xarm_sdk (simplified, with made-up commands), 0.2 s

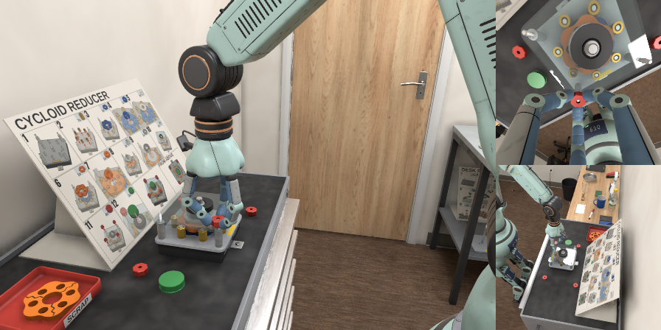R 412 -117 1051, -1 0 -100, -89 -46 1, 18, tips 0 -17 145, 14 8 145, -16 8 145. Base. Camera 222 431 1380, 22 -90 -37, -97 -24 0
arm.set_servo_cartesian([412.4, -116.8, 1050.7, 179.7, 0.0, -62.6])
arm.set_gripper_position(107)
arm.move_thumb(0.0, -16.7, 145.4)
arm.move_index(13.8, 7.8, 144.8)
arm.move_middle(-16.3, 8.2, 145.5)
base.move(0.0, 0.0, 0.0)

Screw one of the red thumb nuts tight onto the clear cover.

arm.set_servo_cartesian([410.6, -117.1, 1051.7, 179.7, 0.0, -87.6])
arm.set_gripper_position(20)
arm.move_thumb(0.0, 5.6, 132.3)
arm.move_index(-14.4, -1.9, 125.8)
arm.move_middle(10.3, -10.4, 125.3)
